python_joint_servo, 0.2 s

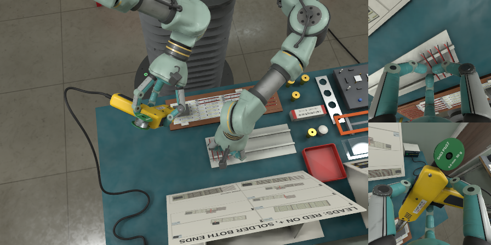R joints 126 10 -128 120 -143 111 18, 532 -163 249, 63 -53 -57, -65 -76 0, 63, tips 0 -42 146, 33 18 146, -34 20 146. L joints 87 9 -106 66 -111 87 -59, 584 42 16, 0 0 -100, -1 -100 0, 13, tips 0 14 133, 13 -7 133, -13 -7 133. Torso joints 336. Base. Camera 859 -129 951, -38 5 -92, 18 98 -2
right.servo_j([2.197, 0.169, -2.237, 2.087, -2.498, 1.942, 0.316])
right.gripper.move(0.063)
right.move_thumb(0.000, -0.042, 0.146)
right.move_index(0.033, 0.018, 0.146)
right.move_middle(-0.034, 0.020, 0.146)
left.servo_j([1.519, 0.161, -1.858, 1.145, -1.943, 1.518, -1.037])
left.gripper.move(0.013)
left.move_thumb(0.000, 0.014, 0.133)
left.move_index(0.013, -0.007, 0.133)
left.move_middle(-0.013, -0.007, 0.133)
torso.move(0.336)
base.move(0.000, 0.000, 0.000)

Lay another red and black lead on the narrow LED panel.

right.servo_j([2.199, 0.167, -2.237, 2.086, -2.495, 1.944, 0.313])
right.gripper.move(0.049)
right.move_thumb(0.001, -0.012, 0.137)
right.move_index(0.005, -0.010, 0.129)
right.move_middle(-0.018, 0.009, 0.140)
left.servo_j([1.513, 0.162, -1.860, 1.143, -1.945, 1.511, -1.037])
left.gripper.move(0.014)
left.move_thumb(0.000, 0.014, 0.132)
left.move_middle(-0.013, -0.008, 0.133)
